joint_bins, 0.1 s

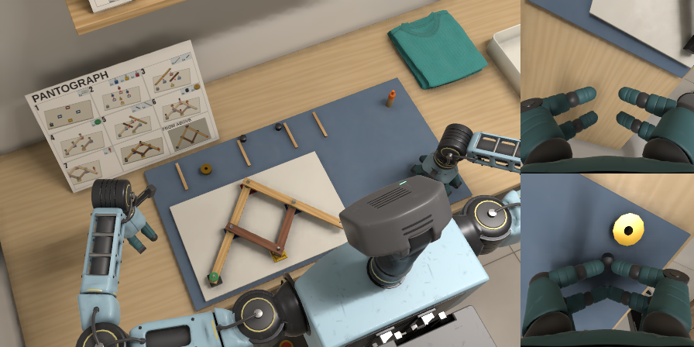R joints 88 98 -115 134 -109 71 16, 295 -350 837, 0 0 -100, -91 -41 0, 7, tips 19 -11 109, 19 12 109, -19 5 107, -19 -6 107. L joints 91 85 -91 108 -90 90 -133, 415 412 958, 0 0 -100, -91 -41 -1, 24, tips 19 20 109, 19 -20 109, -19 -20 109, -19 20 109. Torso joints 689. Base. Camera -139 309 2242, 41 -16 -90, -39 -92 -1

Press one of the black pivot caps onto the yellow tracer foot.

129 120 130 130 130 132 138 0 128 128 128 128 128 128 128 128 128 128 128 128 128 128 128 128 128 128 128 56 128 128 128 128 128 128 128 128 128 128 128 128 128 128 128 128
